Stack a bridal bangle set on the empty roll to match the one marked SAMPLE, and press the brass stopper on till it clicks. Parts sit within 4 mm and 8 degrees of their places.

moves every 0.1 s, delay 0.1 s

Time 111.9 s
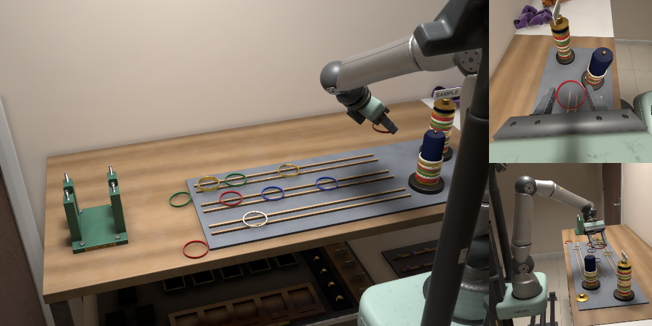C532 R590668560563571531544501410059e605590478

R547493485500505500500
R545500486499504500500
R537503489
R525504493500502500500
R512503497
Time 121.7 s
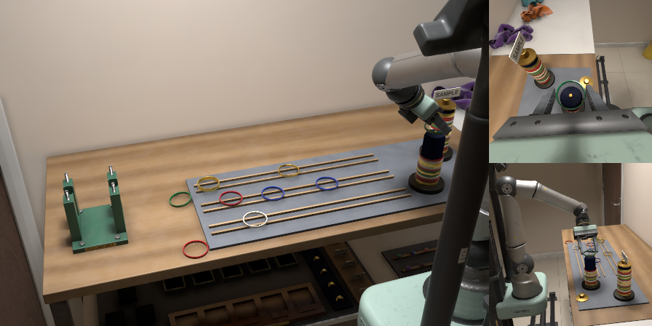C532 R618666551566571525536500407059e615589461

R500515501
R500520501
R499522500
R499526500
R500529500
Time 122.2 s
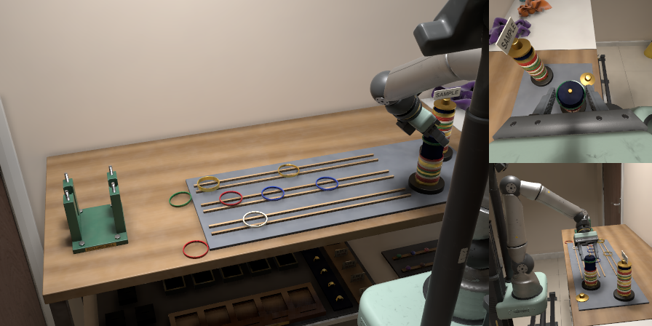C532 R617675551566570525536500407059e613589465

R500523500
R500514500500500501513
R500506500
R500502500
hold
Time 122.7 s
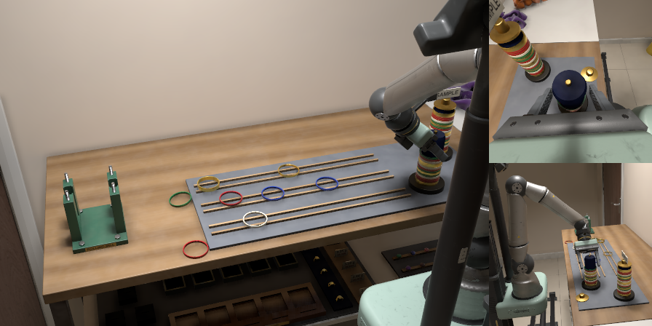C532 R617684552566571525536500407072e611589471

hold
hold
R489499495
R475498491
R462498491500499500500
R454500494500498500500
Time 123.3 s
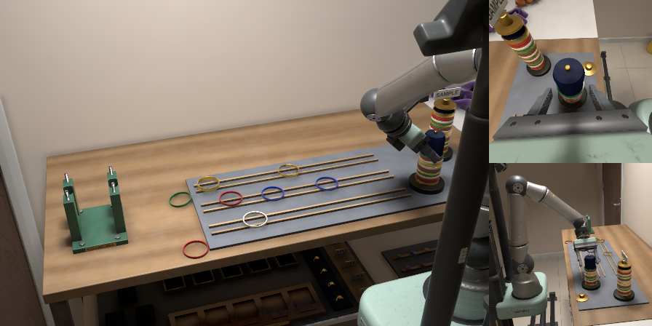C532 R610684549566571526536500407072e610589471

R450503501500496500500
R449507508500495500500
R449509513500494500500
R450510515500493500500
R450509514500494500500
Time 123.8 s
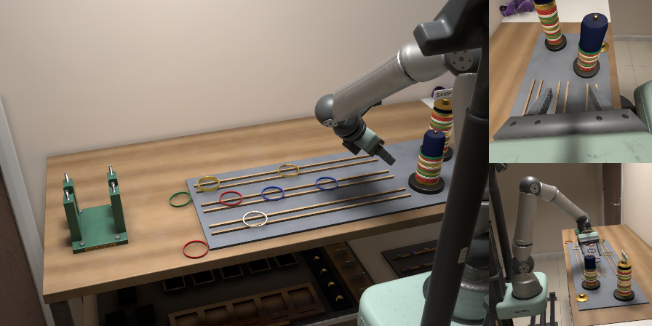C532 R582687552563571532545500411072e601591483

R450509514500494500500
R450509515500493500500
R450509515500493500500
R450510514500494500500
R450510514500494501500
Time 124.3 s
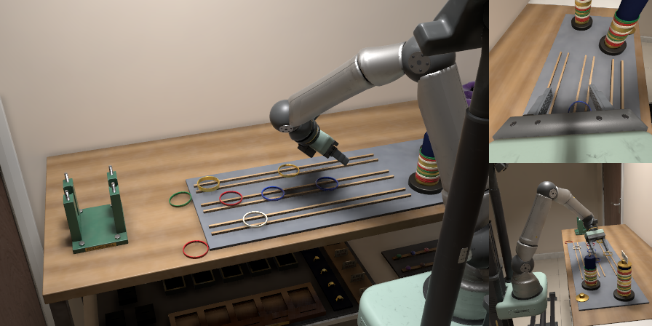C532 R554692560559570539555500416072e585599498

R450509515500493501500
R453508514500493500500
R462507511500495500500
R474505508501496501500
R487502504
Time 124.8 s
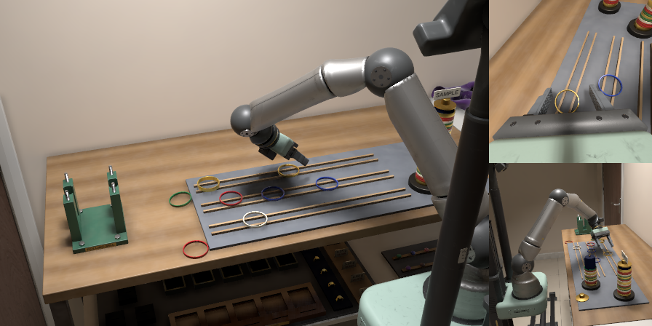C532 R529696567555571544563499423072e570611507

hold
R500500500500500500500
hold
R500502500
R501512500
R501522501
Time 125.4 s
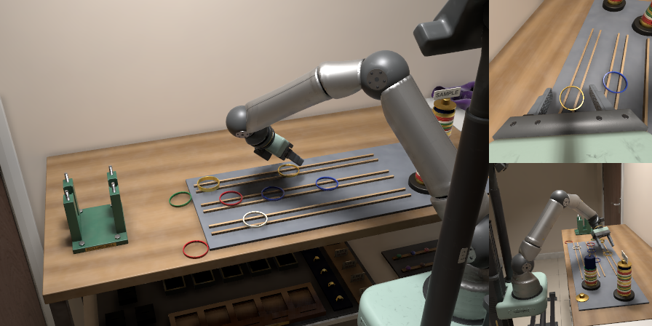C532 R527697568554571545564500423072e568613508

R500523501
R500517500
R500509500
hold
hold
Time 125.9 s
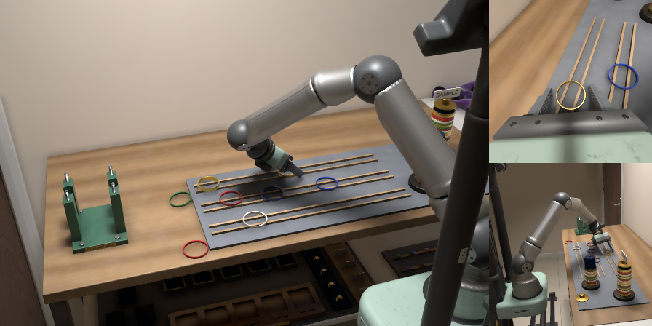C532 R528706568554571545564500423072e565616510

R500500500500500500482
R500500500
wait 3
R500500500500500500494
hold
hold
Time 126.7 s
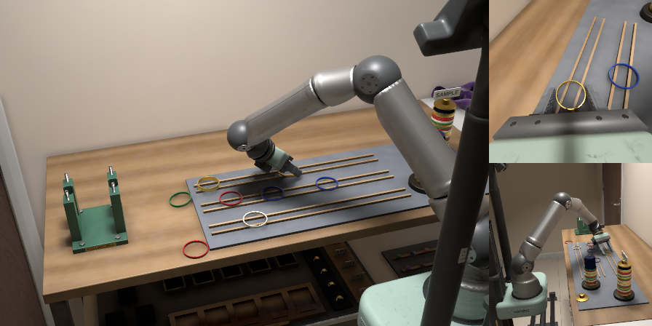C532 R527707568554571545564500423059e565616510

R502488499
R506475499
R518467496500502500500
R531467494500504500500
R541470493500505500500
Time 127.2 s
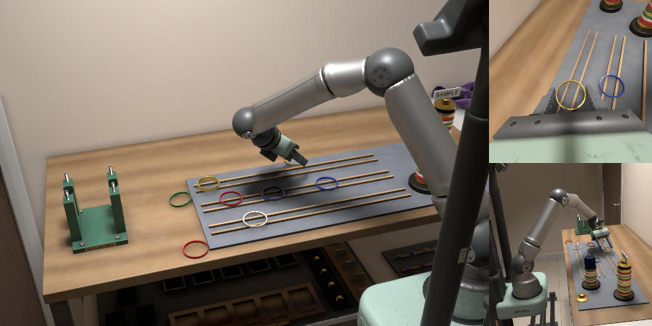C532 R533695567555571545563500422059e570611507

R545474492500506499500
R547477491500506499500
R548477491499506500500
R548477492499506500500
R547477492500506500500
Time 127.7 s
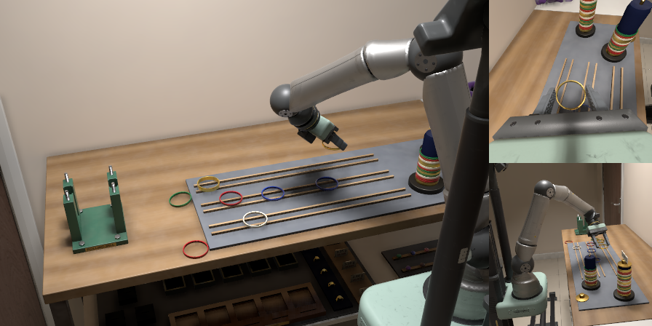C532 R559681562559571538554500416059e588598496

R547477491500506499500
R547477491500506499500
R547477491500506500500
R547478491500506500500
R549483491500505499500
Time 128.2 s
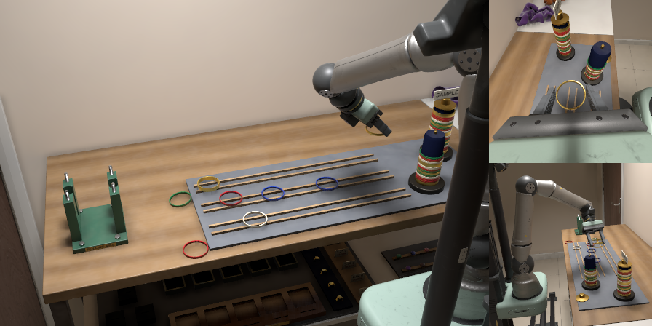C532 R585669557563571532545501411059e603590480

R550488491500505499500
R551495491500505500500
R548501491500504500500
R538503493500503500500
R527503495
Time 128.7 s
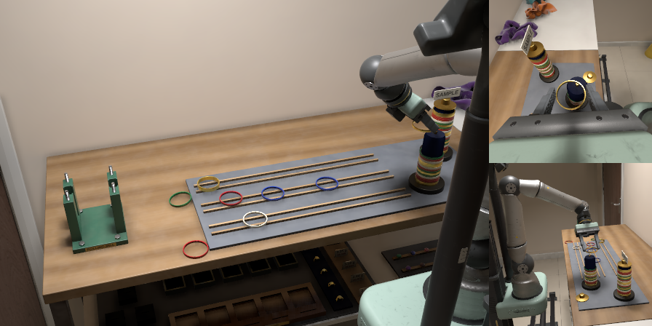C532 R612665552565571526537500407059e613589464

R514502498
hold
hold
hold
hold
R500507500
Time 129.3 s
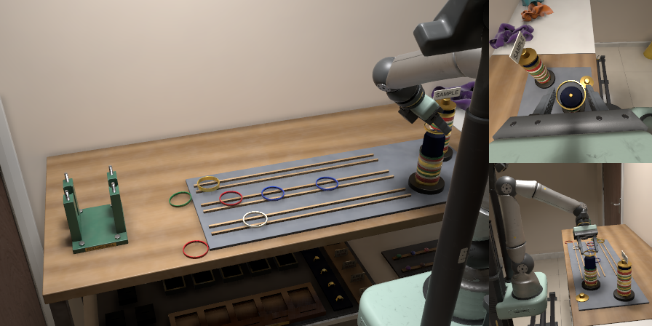C532 R617666551566571526537500407059e615589461

R500515500
R500519501
R500520500
R500524500
R500527500
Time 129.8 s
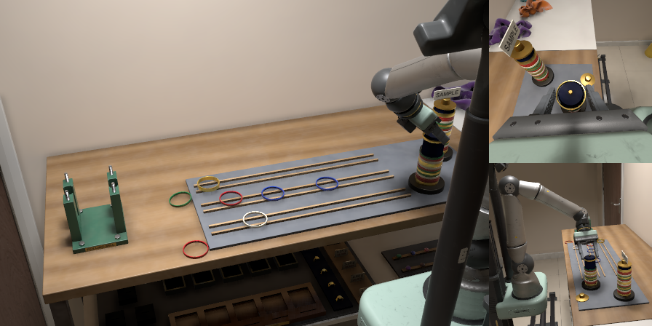C532 R617674552566571526537500407059e613589465

R500521500
R500512499500500500513
R500506500
hold
hold
